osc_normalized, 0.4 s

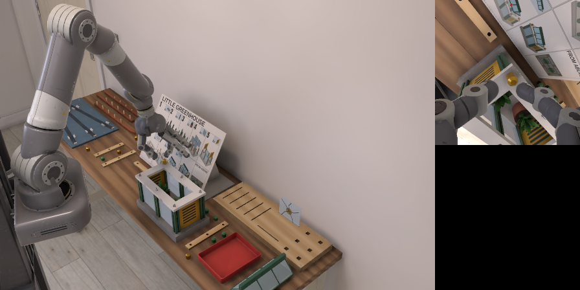R 446 273 1018, 16 -6 -99, 92 -35 17, 21, tips 0 -24 176, 30 105 172, 0 21 178, -30 103 173. Camera 189 -1141 2026, 27 78 -57, 94 -34 -2

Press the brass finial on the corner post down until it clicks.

[-0.055, 0.020, -0.074, -0.040, -0.080, -0.001, 0.69, 0.000, 0.000, 0.000, 0.000, 0.018, -0.010, 0.000, 0.007, 0.000, 0.000, 0.074, -0.063]
